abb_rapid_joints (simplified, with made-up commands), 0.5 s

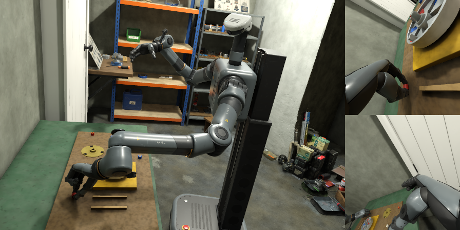R joints 27 54 4 114 -89 63 -119, 509 -103 351, -3 92 -38, 100 1 -5, 96, tips 17 -13 122, 29 106 124, 6 107 125, -18 107 121. L joints 16 66 3 63 97 -57 -83, 591 636 36, 41 22 -88, -69 71 -14, 1, tips 16 -33 124, 24 -58 125, 6 -43 73, -13 -40 65. Torso joints 574. Camera 322 1357 648, -1 -92 -38, -99 -5 13
T_ROB_R: MoveAbsJ [26.8,53.7,4.0,113.9,-89.1,63.1,-119.1], v10, fine, tool0;
T_ROB_R: g_MoveTo 96.0;
T_ROB_R: Set_thumb [16.8,-12.7,121.9];
T_ROB_R: Set_index [29.1,105.9,123.5];
T_ROB_R: Set_middle [5.6,107.0,124.6];
T_ROB_R: Set_ring [-18.0,106.8,121.1];
T_ROB_L: MoveAbsJ [15.5,66.0,3.3,63.3,97.4,-57.1,-83.2], v10, fine, tool0;
T_ROB_L: g_MoveTo 1.3;
T_ROB_L: Set_thumb [16.5,-32.7,123.8];
T_ROB_L: Set_index [24.4,-57.6,125.0];
T_ROB_L: Set_middle [5.6,-43.4,73.0];
T_ROB_L: Set_ring [-13.2,-40.4,65.2];
Set_torso [574.3];

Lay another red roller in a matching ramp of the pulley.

T_ROB_R: MoveAbsJ [26.7,53.7,4.1,114.0,-89.0,63.1,-119.1], v10, fine, tool0;
T_ROB_L: MoveAbsJ [0.8,73.2,8.2,83.5,95.3,-51.5,-63.2], v200, fine, tool0;
T_ROB_L: g_MoveTo 0.0;
T_ROB_L: Set_thumb [17.4,-38.4,122.7];
T_ROB_L: Set_index [24.5,-53.3,123.7];
T_ROB_L: Set_middle [5.6,-43.4,70.0];
T_ROB_L: Set_ring [-13.1,-40.1,63.0];
